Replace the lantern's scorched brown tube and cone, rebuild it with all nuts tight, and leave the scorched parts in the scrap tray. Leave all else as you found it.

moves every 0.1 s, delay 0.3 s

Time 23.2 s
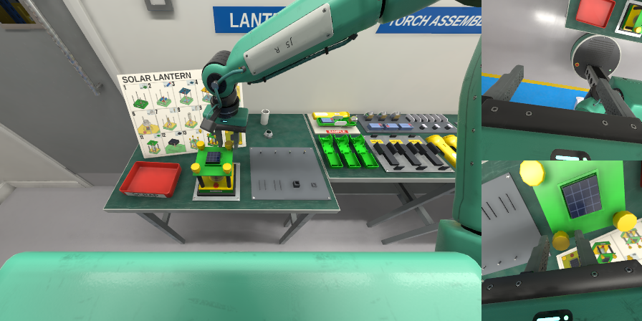C552 R491593334500600500404500527038e569493310 L385489290500600499600500500110e380477208 E500552

R501499499500511500500
R501499499500466500500
R502499499500443500500
R502499499500439500500e520522520
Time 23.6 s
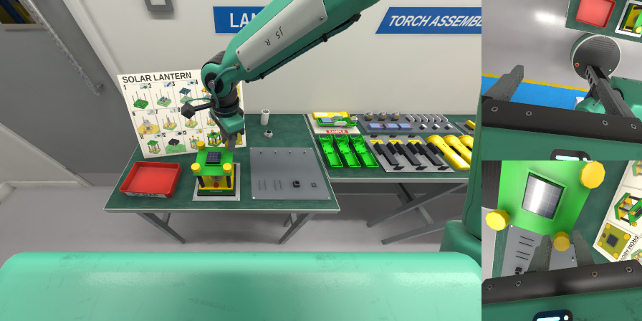C552 R491593334500600501450499587024e560484302 L385489290500600499600500500110e380477208 E500552

R501499499500439500500
R501499499500439500500
R500499500500439500500
R501499500501439501500e514523514
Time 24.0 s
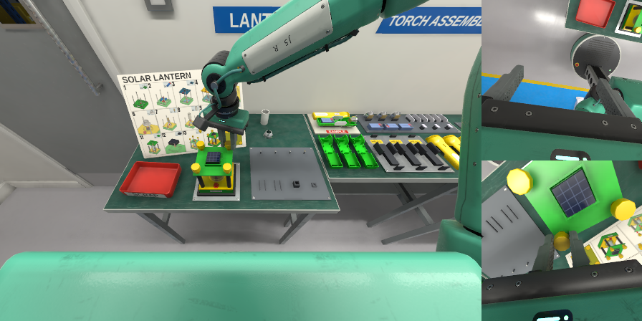C552 R491593333500600500403500524023e567491308 L385489290500600499600500500110e380477208 E500552

R500499500501439501500
R500499499501439501500
R500499499500439501500
R500499499500439500500e508521510
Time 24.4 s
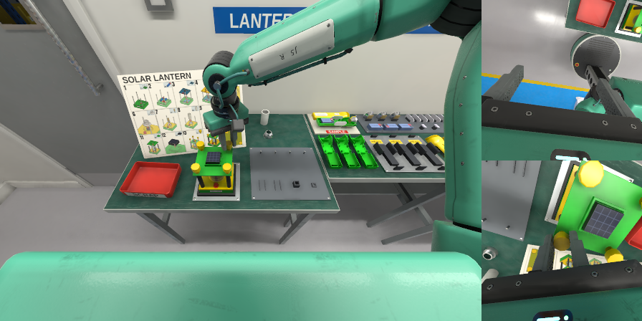C552 R491593334500600501428500431023e576503316 L385489290500600499600500500110e380478208 E500552

R500499499501439500500
R501499499501439501500
R501499499500439501500e506519507
R500499499500438500500
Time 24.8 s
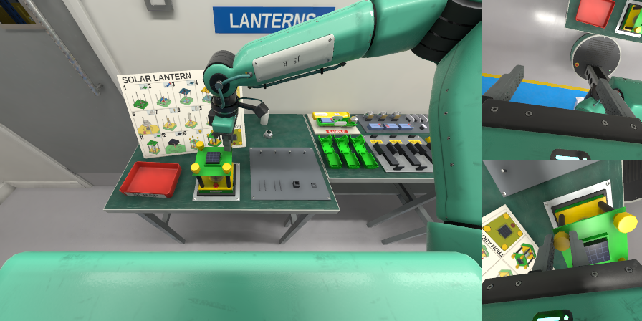C552 R491593334500600500509500400023e579512320 L385489290500600499600500500110e380478208 E500552

R500499498501438500500
R501499498501439501500e504517506
R501499498500439501500
R501499499500439501500
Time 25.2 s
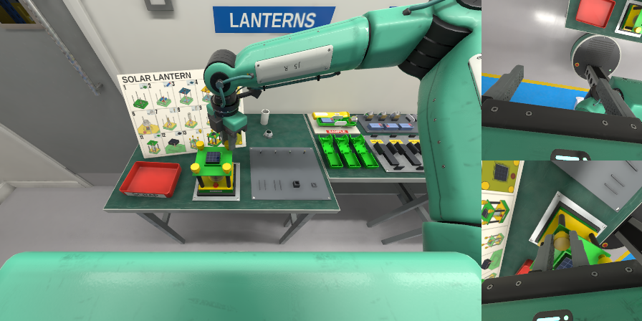C552 R491593334500600500577500436023e581518323 L385489290500600499600500500110e380477208 E500552

R501499499500439501500e502515504
R501499499501443501500
R500499498501463501500
hold
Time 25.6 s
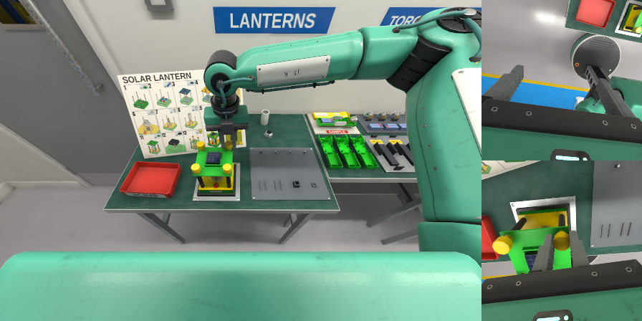C552 R491593334500600499595500531023e583527325 L385489290500600499600500500110e380478208 E500552

hold
hold
R501499499500525501515
R501499499499550501500e499489497
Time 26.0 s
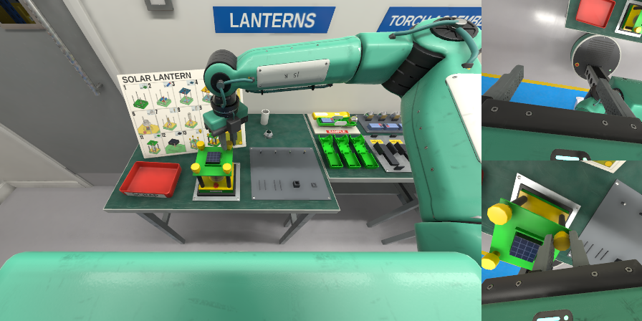C552 R491593334500600500580500560023e583528326 L385489290500600499600500500110e380477208 E500552

R501499499499560501500
R501499499500561500500
R501499499500561500500e496484495
R501499499500561500500
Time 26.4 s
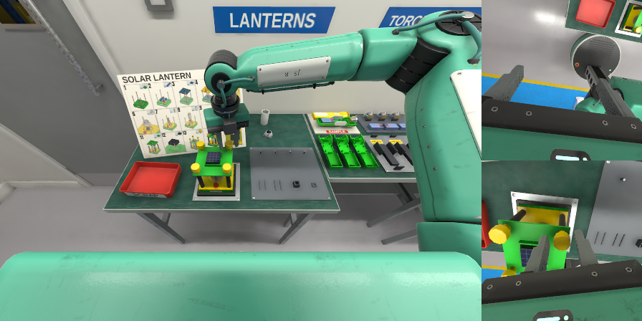C552 R491593334500600500598500517038e583526325 L385489290500600499600500500110e380478208 E500552

R501499499499561500500
R501499499500561500500e495483494
R501499499500561500500
R501499499500561500500e494481492
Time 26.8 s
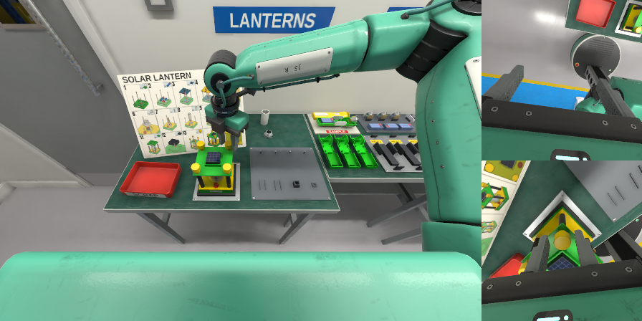C552 R491593334500600500567500426038e581518323 L385489290500600499600500500110e380477208 E500552

R501499499500561501500
R501498499500561501500e492479491
R501499499500562500500
R501499499499562500500
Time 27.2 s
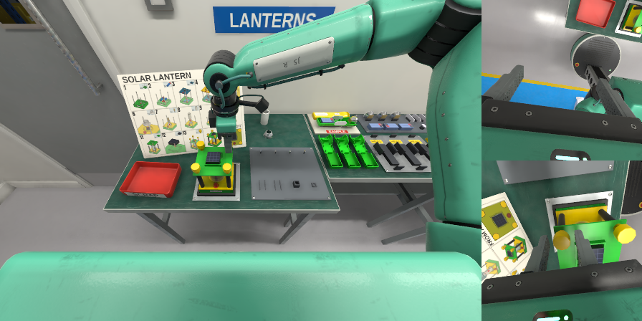C552 R491592334500600500484500401038e579510319 L385489290500600499600500500110e380477208 E500552

R501500499499561500500e487479488
R501499499500561500500
R501499499500561500500
R501499499500561500500
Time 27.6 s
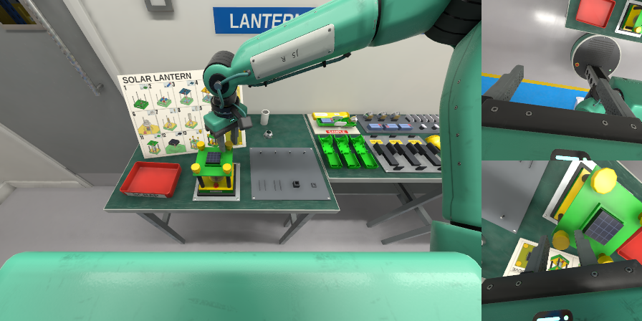C552 R491593334500600500413500451038e575501315 L385489290500600499600500500110e380478208 E500552

R501499499500561500500
R501499499500561500500e477477482
R501499499499561500500
R501498499499552500462
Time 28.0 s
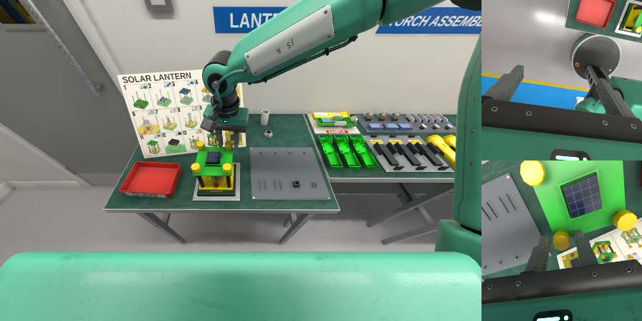C552 R491593334500600501408500538038e568491308 L385489290500600499600500500110e380477208 E500552

R501499499500511500500
R501499499501466500500
R501500499500443500500
R501500499500438500500
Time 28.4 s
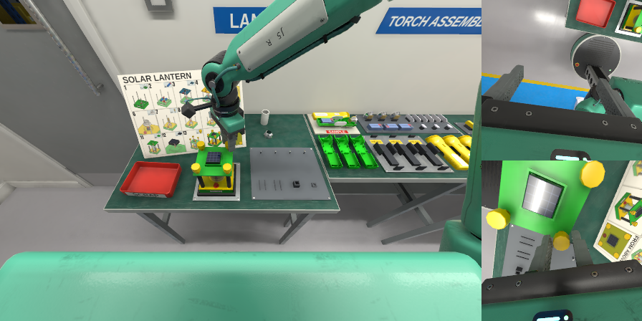C552 R491593334500600500446500584023e561485303 L385489290500600499600500500110e380478208 E500552

R501499499501438501500
R501499499501438501500e518524516
R500499499500439501500
R500499499500439501500
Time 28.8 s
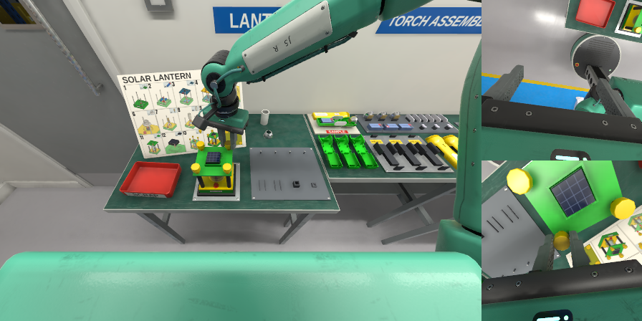C552 R491593334501600500401500514023e570494311 L385489290500600499600500500110e380477208 E500552

R501499499500439501500e513524514
R501499499500439501500
R501499499500439501500
R500499499500439501500e509521510
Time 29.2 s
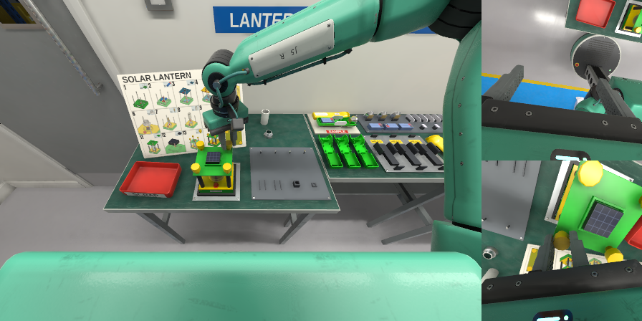C552 R491592334500600500420500440023e575502315 L385489290500600499600500500110e380477208 E500552

R500499499500439501500
R500499499500439501500
R501499499500439501500e506519507
R501499499500439501500
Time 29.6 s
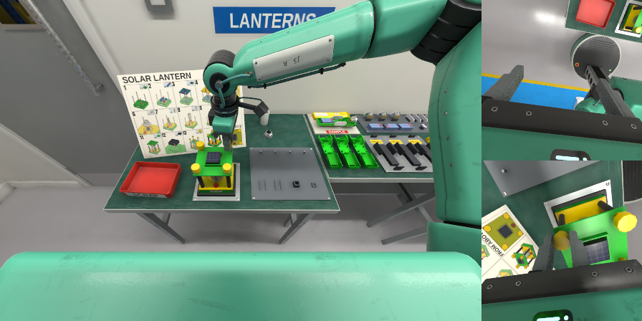C552 R491593334500600500509500400023e580513321 L385489290500600499600500500110e380478208 E500552

R501499498501438501500
R501499498501438501500e504516505
R501499499500439501500
R501500499500439500500
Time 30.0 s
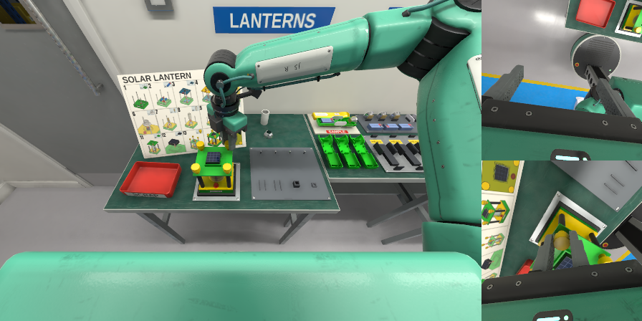C552 R491593334500600500577500436023e582519323 L385489290500600499600500500110e380478208 E500552

R501500499501439500500
R501499499501443500500e500510503
R501498499500464500500
R501496499500486499500
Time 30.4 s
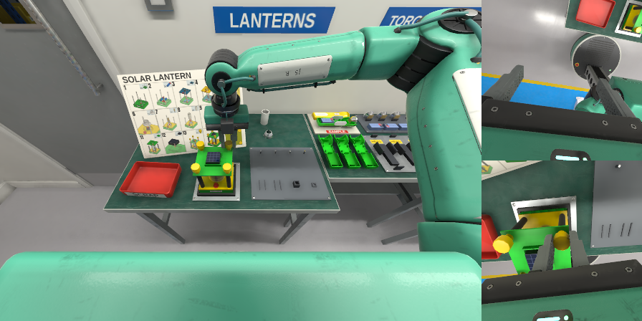C552 R491592334499600500598501520023e583526325 L385489290500600499600500500110e380477208 E500552

R501494499
R501493499
hold
R501498499
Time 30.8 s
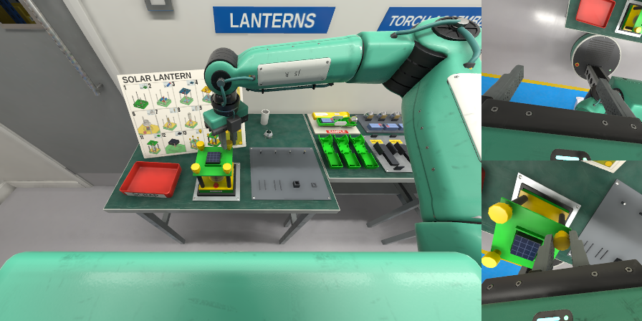C552 R491592334500600500580500560023e583528326 L385489290500600499600500500110e380477208 E500552

hold
hold
R502490499500510500500
R505481500500521500500
R516481503500531500500
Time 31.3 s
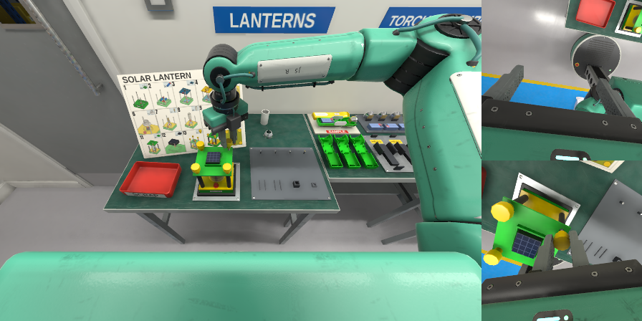C552 R491590334500600500580500560023e583527326 L385489290500600499600500500110e380477208 E500552

R528487507500538500500
R539493510500545500500e533489486
R544497512500549500500e536490484
R546499512500551500500e537492482
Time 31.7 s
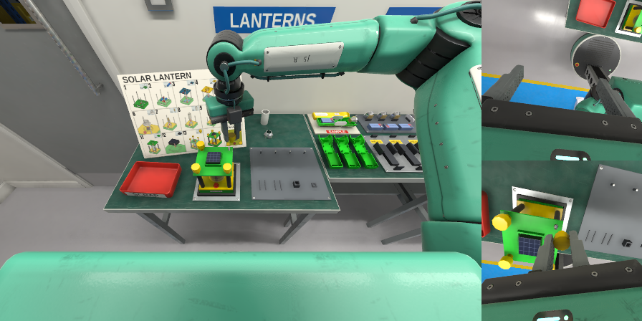C552 R497584335500600500598500522023e589523323 L385489290500600499600500500110e380477208 E500552

R545501511500551500500e535494482
R543508511500551500500e531499484
R539517511500551499500e526502487
R530529508500551499500e516506493
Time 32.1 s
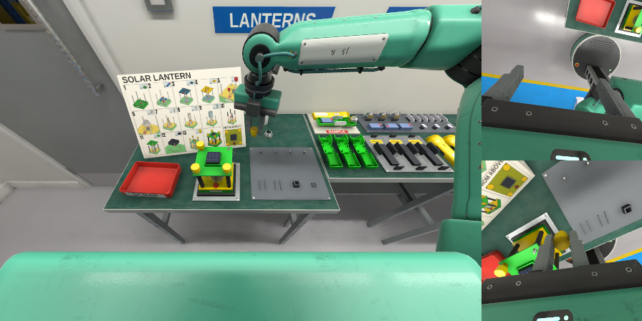C552 R515583341500600500587500450023e605519315 L385489290500600499600500500110e380477208 E500552

R519538505500552500500e509508498
R509544501500552500500e501510504
R503545499500550500500e494511508
R500545499501546500500
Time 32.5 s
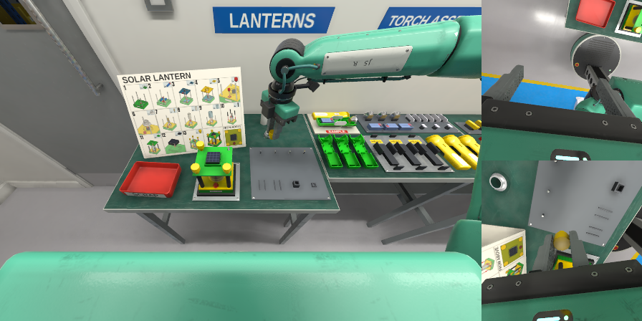C552 R527593345500600500538500408023e612520312 L385489290500600499600500500110e380478208 E500552

R500542499501540500500
R501533499500525500500
R501524499
R500516499
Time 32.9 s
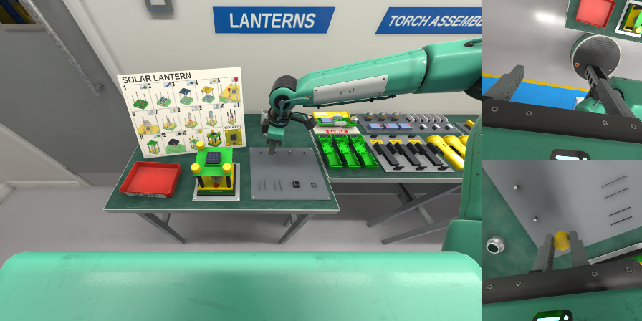C552 R529612345500600500469500405023e611524314 L385489290500600499600500500110e380478208 E500552

R500510499
R501505499
R501501499500500500515
hold
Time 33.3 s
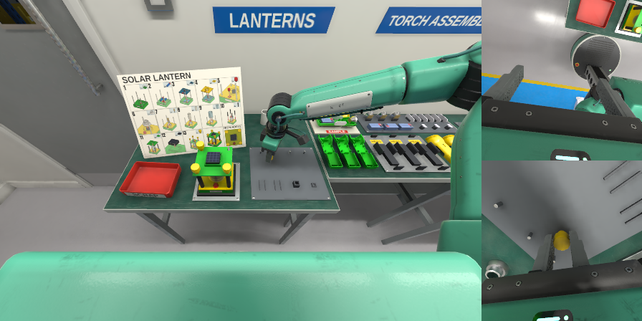C552 R529622345500600500455500411023e609530317 L385489290500600499600500500110e380478208 E500552

hold
hold
hold
hold
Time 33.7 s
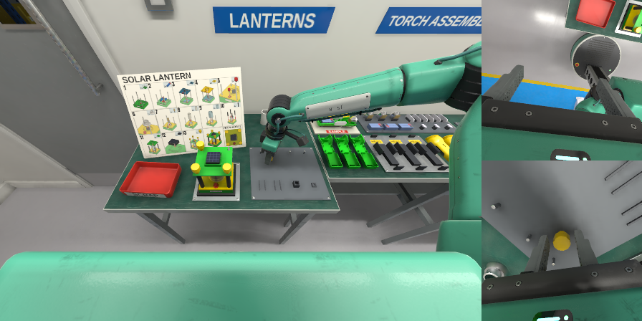C552 R529623345501600500455500411038e609531317 L385489290500600499600500500110e380478208 E500552

R500490499
R501478499501501500500
R501465499501509500500e502480492
R501456499500519500500e503474489
R500449499500530500500e502471487
R499447499500538500500e500469486
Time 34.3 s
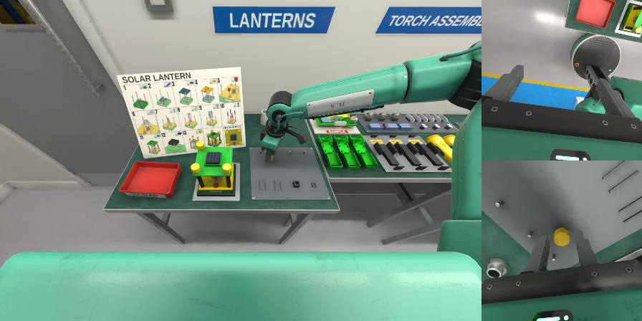C552 R529619345501600500455500411038e610529316 L385489290500600499600500500110e380478208 E500552

R494449494500542500500e495467487
R486454487500542500500e489467489
R475467477500542500500e479469493
R466481469500542500500e470470496
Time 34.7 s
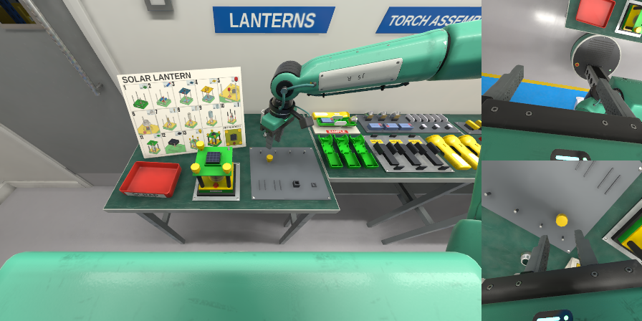C552 R529599345500600500423501436038e611516311 L385489290500600499600500500110e380478208 E500552

R462492465500542500500e463471498
R461497464499542500500e460472498
R461499464499543500500
R461500465500542500500
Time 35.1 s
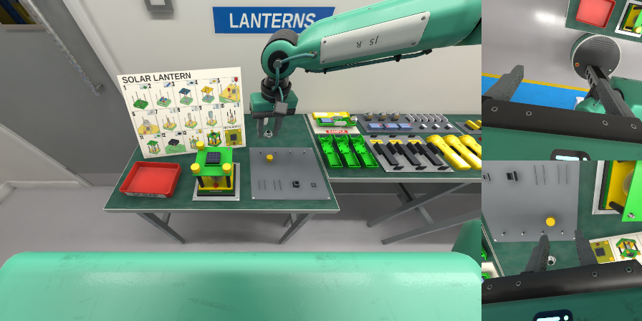C552 R519584336500600501400501492038e602502307 L385489290500600499600500500110e380478208 E500552

R463500466500540501500
R467502469500536501500
R478510478500524500500
R488518488500512500500
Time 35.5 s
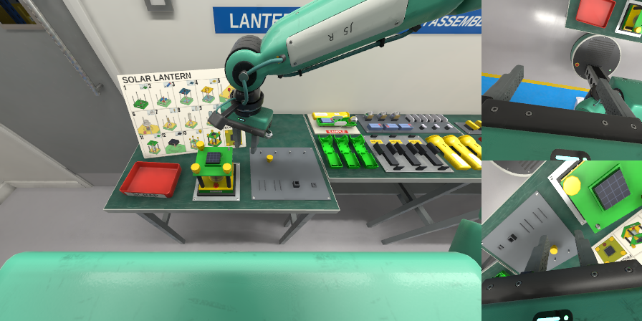C552 R502584321501600500414501552038e584490305 L385489290500600499600500500110e380478208 E500552

R496520495
R500518498
R501511499500500501500
hold
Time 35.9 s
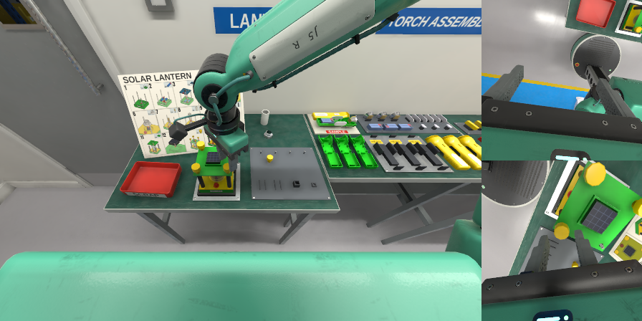C552 R491590312501600500440500580038e568485303 L385489290500600499600500500110e380477208 E500552

hold
hold
hold
R501498499500500500462
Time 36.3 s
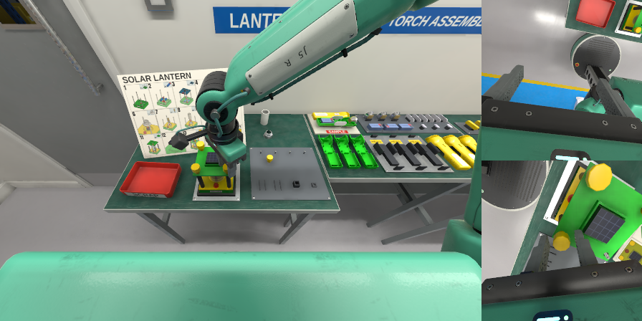C552 R491594312500600500440500580038e567486304 L385489290500600499600500500110e380477208 E500552

hold
hold
hold
R501499499500496500500
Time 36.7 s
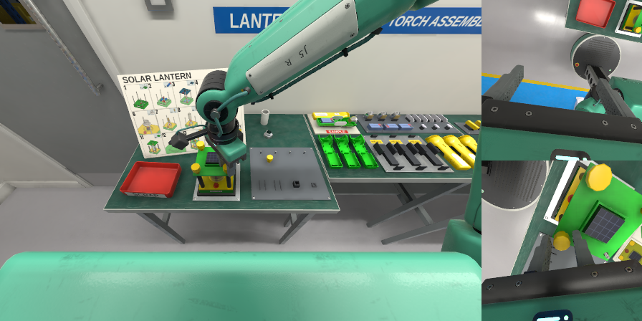C552 R491593312500600500440500580024e567486304 L385489290500600499600500500110e380477208 E500552

R501499499500475500500
R501499499500453500500
R501499499500441500500
R501499499500439500500e514525519
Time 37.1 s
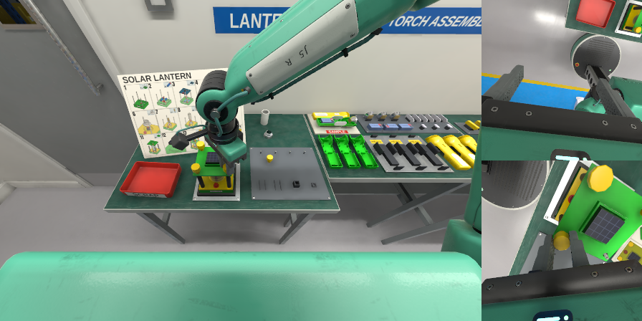C552 R491593312500600500435500576023e567486304 L385489290500600499600500500110e380477208 E500552

R501499499500439500500
R501499499500440500500
R501499499500440500500
R501499499499439500500e509524513
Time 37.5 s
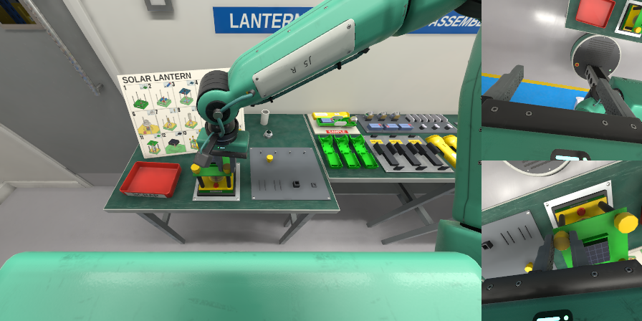C552 R491593312501600501400501502023e573496311 L385489290500600499600500500110e380478208 E500552

R501499499500439500500
R501499499500439500500
R500499499500440500500e505521510
R500499499500440500500
